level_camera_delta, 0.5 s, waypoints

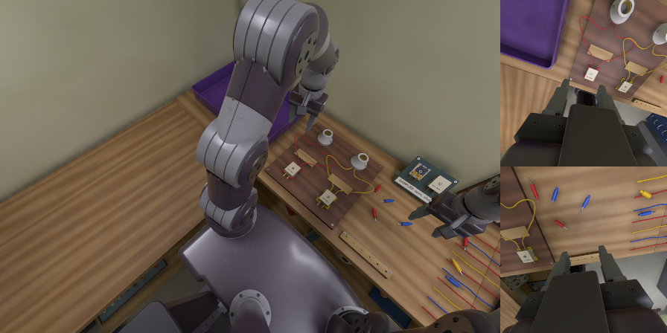R 490 579 134, 1 100 -1, 70 -1 -72, 56. L 166 523 452, 0 100 0, 82 0 -57, 53. Base. Camera 749, 0 88 48, 100 0 0

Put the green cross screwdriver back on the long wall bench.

R492498508501500500500 L500500500 B500500500
